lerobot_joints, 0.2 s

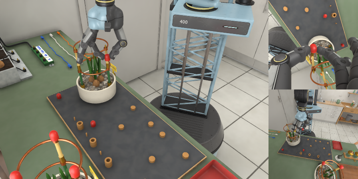R joints 15 22 -15 117 6 40 32, 564 -268 282, 2 -4 -100, 42 -91 5, 12, tips 0 -18 174, 30 95 176, 0 17 177, -30 98 175. Torso joints 563. Camera 1207 55 684, -74 -26 -62, -32 95 -1
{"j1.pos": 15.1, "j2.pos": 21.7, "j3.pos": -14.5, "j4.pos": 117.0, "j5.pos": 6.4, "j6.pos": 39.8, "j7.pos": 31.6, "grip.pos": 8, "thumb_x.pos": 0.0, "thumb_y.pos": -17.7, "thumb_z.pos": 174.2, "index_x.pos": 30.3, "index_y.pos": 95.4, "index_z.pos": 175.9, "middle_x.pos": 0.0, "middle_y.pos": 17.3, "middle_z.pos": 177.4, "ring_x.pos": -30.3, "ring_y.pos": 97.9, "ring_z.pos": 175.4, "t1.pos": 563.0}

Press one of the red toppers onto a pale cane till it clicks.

{"j1.pos": 20.2, "j2.pos": 18.3, "j3.pos": -13.6, "j4.pos": 117.7, "j5.pos": 4.5, "j6.pos": 42.3, "j7.pos": 19.1, "grip.pos": 0, "thumb_x.pos": 0.0, "thumb_y.pos": 20.0, "thumb_z.pos": 150.7, "index_x.pos": 30.3, "index_y.pos": 95.5, "index_z.pos": 175.8, "middle_x.pos": 0.0, "middle_y.pos": -40.7, "middle_z.pos": 132.5, "ring_x.pos": -30.3, "ring_y.pos": 98.4, "ring_z.pos": 175.3, "t1.pos": 563.0}
